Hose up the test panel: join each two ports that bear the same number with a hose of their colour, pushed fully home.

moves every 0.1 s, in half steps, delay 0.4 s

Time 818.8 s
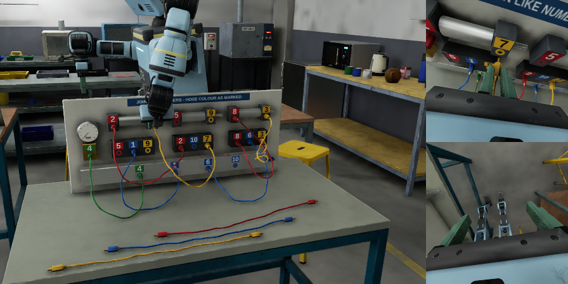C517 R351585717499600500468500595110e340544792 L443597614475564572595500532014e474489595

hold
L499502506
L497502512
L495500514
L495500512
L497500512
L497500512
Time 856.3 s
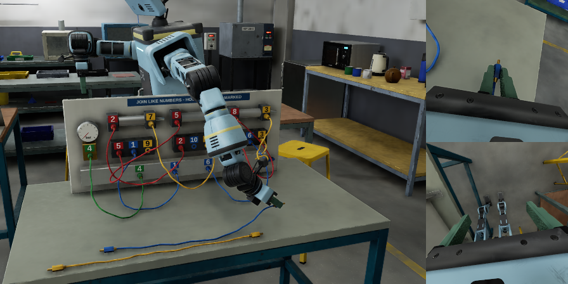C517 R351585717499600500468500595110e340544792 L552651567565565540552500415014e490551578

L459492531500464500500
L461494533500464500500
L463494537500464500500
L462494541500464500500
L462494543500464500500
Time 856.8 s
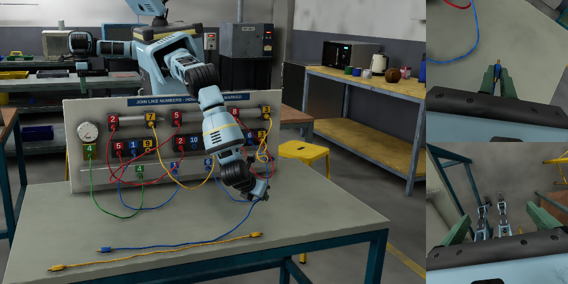C517 R351585717499600500468500595110e340544792 L541648575547565560578500438014e490549578

L464496549500464500500
L465496553500464500500
L467498559500464500500
L470498568500464500500
L471498576500464500500
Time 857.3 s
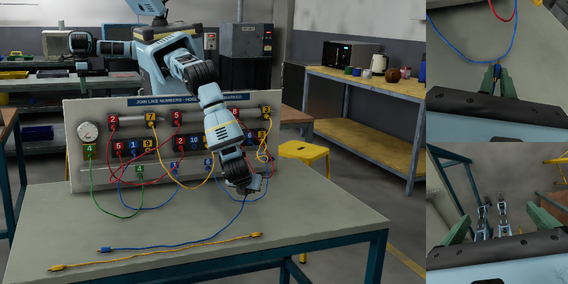C517 R351585717499600500468500595110e340544792 L530646586524564573595500468014e489547577

L475500580500464500500
L487502587500464500500
L500504590500466500500
L522506590500472500500
L539508586500480500500
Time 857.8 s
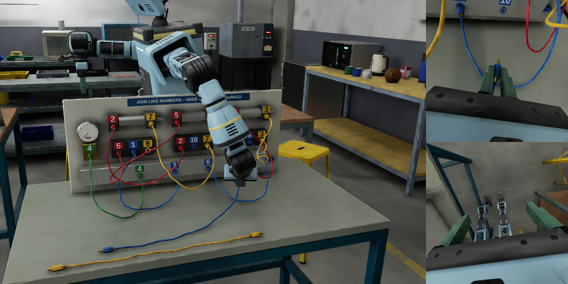C517 R351585717499600500468500595110e340544792 L521646603498564577600500502014e488543577

L529508579500490500500
L510506569500496500500
L495504554
L491502537
L492502519
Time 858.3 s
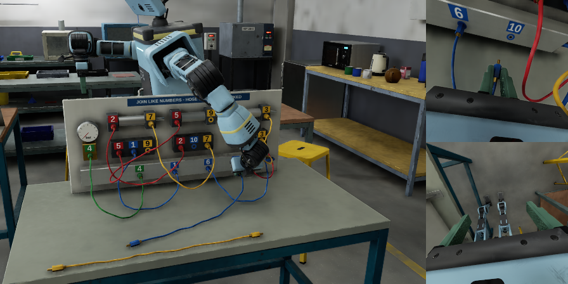C517 R351585717499600500468500595110e340544792 L524647627477564573595500530014e493549579

hold
hold
hold
hold
hold
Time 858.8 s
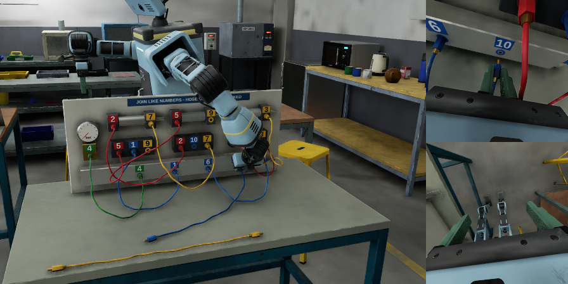C517 R351585717499600500468500595110e340544792 L524649640476564573595500532014e495552580

hold
L499500506500498502500
L497498512502496502500
L497498514
L497500512
L495500512
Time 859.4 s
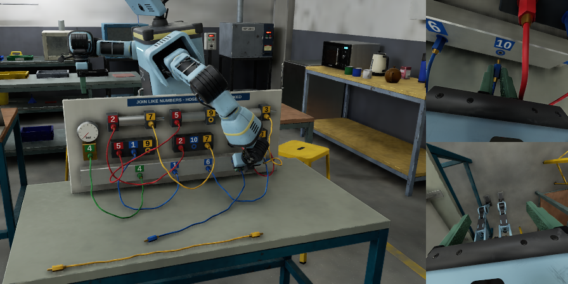C517 R351585717499600500468500595110e340544792 L524649640475564573595500532014e495553580

L495500512
L495500514500498500500
L495500516
hold
L497500508502500500500
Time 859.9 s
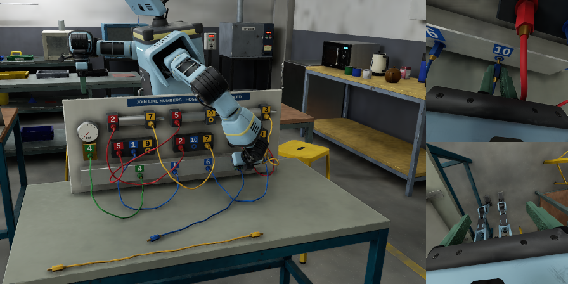C517 R351585717499600500468500595110e340544792 L523649644474563573594500534014e496553580

hold
hold
hold
hold
L492498521504498502500
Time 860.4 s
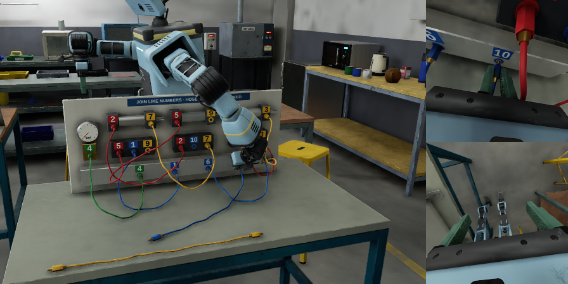C517 R351585717499600500468500595110e340544792 L523649645474563573594500534014e496554580

L487498535508496505500
L484496541510494505500
L482496547512494505500
L482496549512496505500
L482494549512496505500
hold
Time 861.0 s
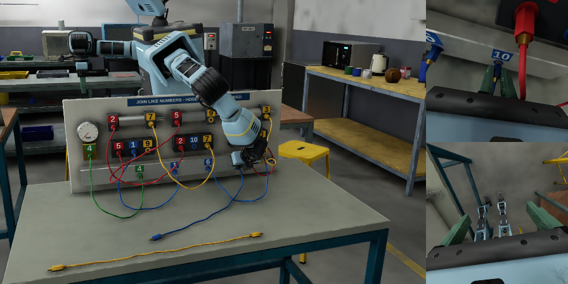C517 R352585717499600500468500595110e340544792 L522649646473562573594500535014e496554581

L482494545
hold
hold
L482494549
L479494552
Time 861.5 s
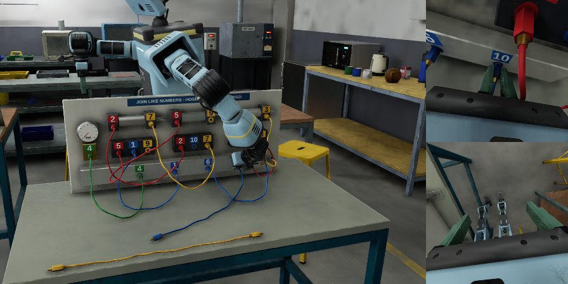C517 R352585717499600500468500595110e340544792 L522649647471561574593501536014e497555581

L479494552
L480494550
L487496531502500500500
L493498511496504498500
L498498502496504498500
L500500498496502498500
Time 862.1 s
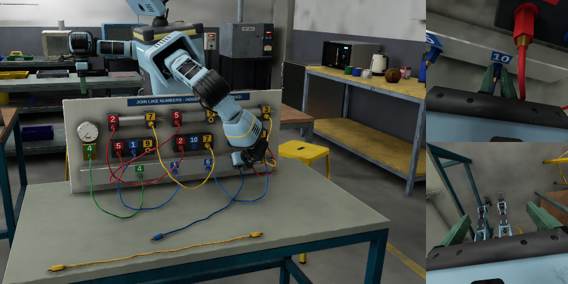C517 R352585716499600500468500595110e340544792 L522649647471561574593501536014e497555581

L500500496
hold
hold
hold
L500500500498500500512
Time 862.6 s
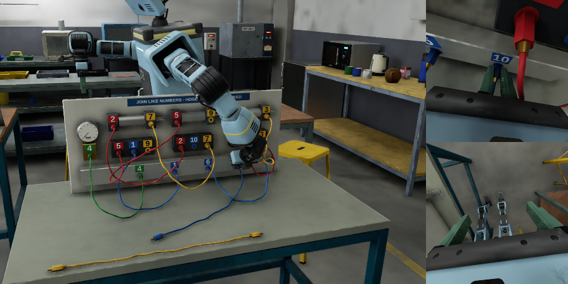C517 R351585718499600500468500595110e340544792 L522649647474563573594500534014e496554581

L498500502
hold
L500498498500500500500
L503486486
L503474466
L485468443
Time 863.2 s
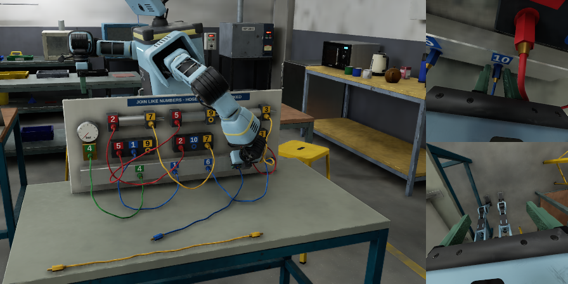C517 R351585717499600500468500595110e340544792 L522648647474564573594500534026e496554580

L466472423
L461482410500498500500
L468490403500494500500
L485494398500488500500
L501498396500482500500
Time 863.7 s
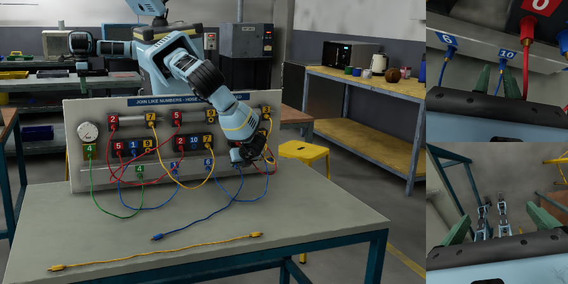C517 R351585717499600500468500595110e340544792 L520643638474563573594500534026e492548579

L509500396500480500500
L511498399500478500500
L502498402498472498500
L490502409498466498500
L478504424500462500500
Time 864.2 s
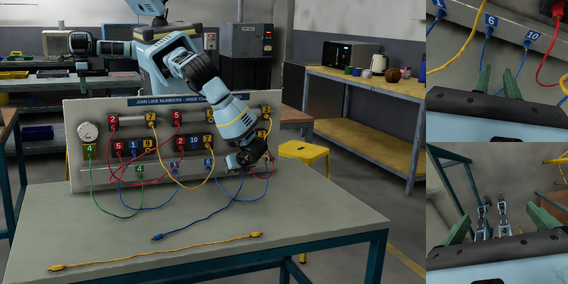C517 R351585717499600500468500595110e340544792 L515640610467563570590500543026e488542577

L469504437498462500500
L464504447498462500500
L462506453498462500500
L460506456500464500500
L459504460500464500500
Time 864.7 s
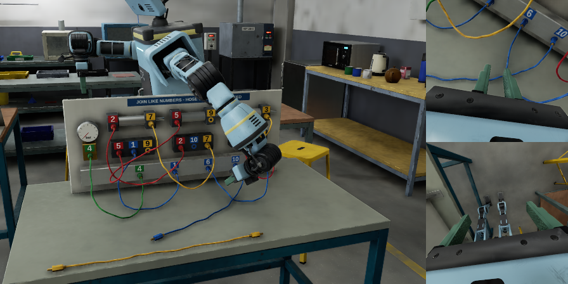C517 R351585717499600500468500595110e340544792 L512640586448563557574499567026e493550579

L459504462498464500500
L457504462498464500500
L457504460498462500500
L457504462498462498500
L457504462500464500500
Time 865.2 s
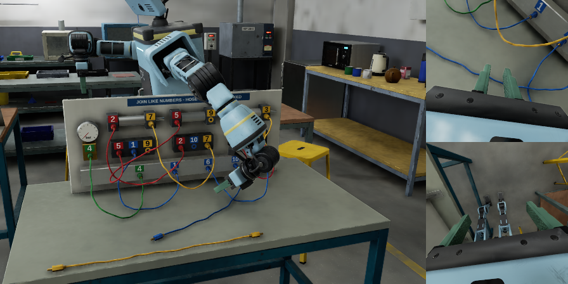C517 R351585717499600500468500595110e340544792 L502641573432564536546500589026e493550579

L459504460500464500500
L459504462500464500500
L459504462498464500500
L459504462498464500500
L459504462500464500503
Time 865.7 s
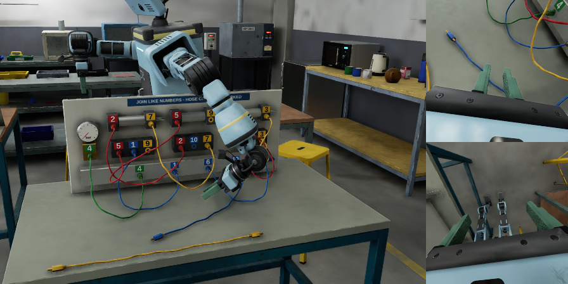C517 R351585717499600500468500595110e340544792 L490642562424564510512500599026e490546578

L459504460500464500500
L459504460498464498500
L459502462498464498500
L459502462500464500500
L459504462500464500500
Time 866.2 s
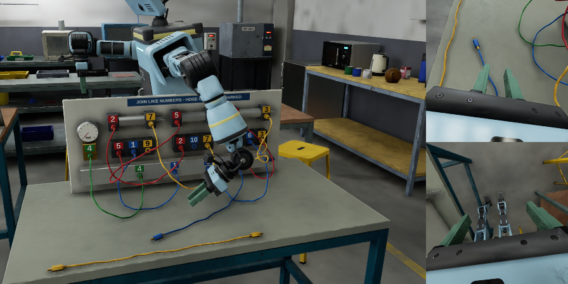C517 R351585717499600500468500595110e340544792 L478643552425564483478499597029e487540577

L461504463498466500500
L465502465498470500500
L470502471500474500500
L478502478500480500500
L485502485500486500500
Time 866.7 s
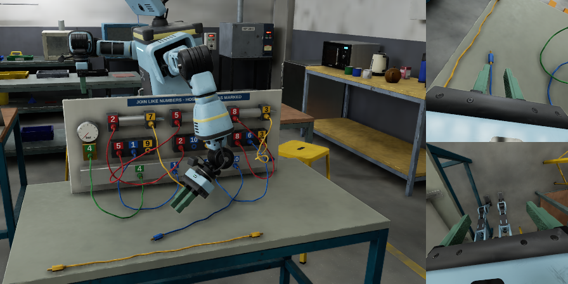C517 R351585717499600500468500595110e340544792 L467644541436564458446500584029e484535576

L493500493500492500500
hold
hold
hold
L495516494500502500500
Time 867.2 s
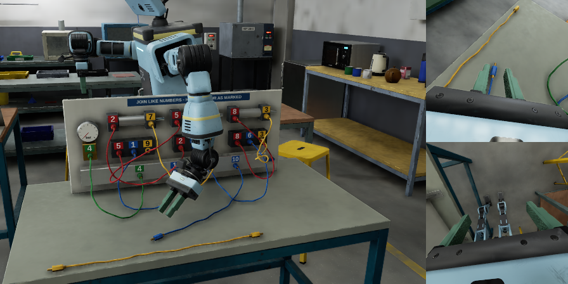C517 R351585717499600500468500595110e340544792 L461644535445564447430500572029e484533577

L489536489500504500500
L485556485500506500500
L483566483500506500500
L489558487
L494542496
L498526500
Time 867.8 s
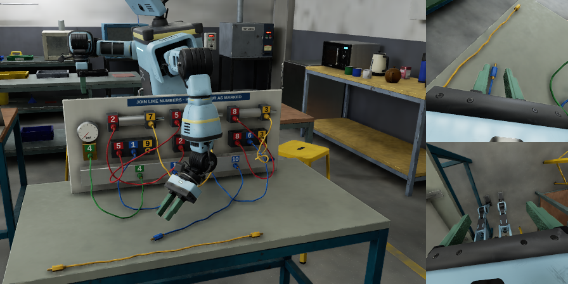C517 R351585718499600500468500595110e340544792 L459648534444564447431500572029e485537576

L500516500
hold
L500506500500500498500
hold
hold
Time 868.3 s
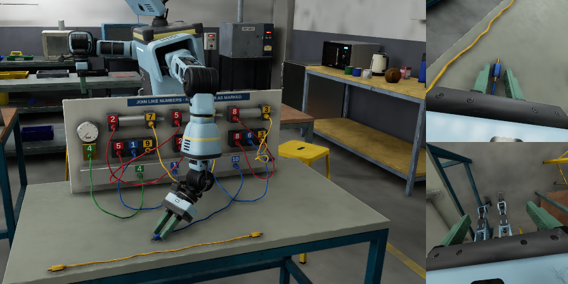C517 R351585717499600500468500595110e340544792 L457661531443564449433500574029e489551577

L500504500500500500471
hold
hold
hold
hold
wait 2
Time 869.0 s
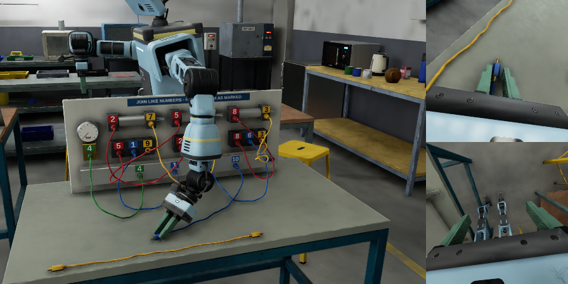C517 R351585718499600499468500595110e340544792 L456661531442564449433500574016e489552577

L506482499
L510458503500502498500
L514438519500514500500
L523434538500526500500
L528444549502532500500
L530458551502536500500
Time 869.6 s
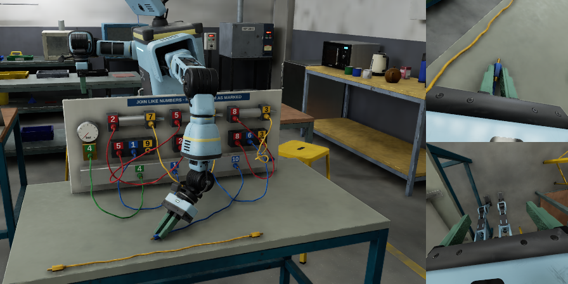C517 R351585717499600500468500595110e340544792 L457660531443564448433500574014e488550577

L530464551502538500500
L528466551502536502500
L528468551500536502500
L528470551500536500500
L528470549500536500500
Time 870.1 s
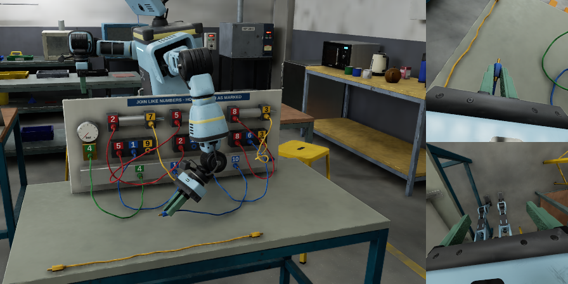C517 R351585718499600500468500595110e340544792 L463645541433564463452500588014e484536576

L526470548502536500500
L528468551502538500500
L528468551500538502500
L528470549500536502500
L528470549502536500500
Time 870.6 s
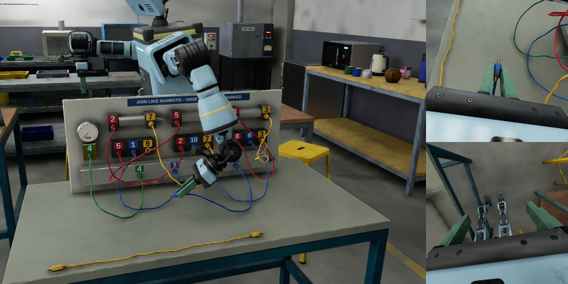C517 R351585717499600500468500595110e340544792 L471636555424564488485501599014e482531576

L530468549502536500500
L528468551502536500500
L528470551500536500500
L526472550500536500500
L524476552502536500500
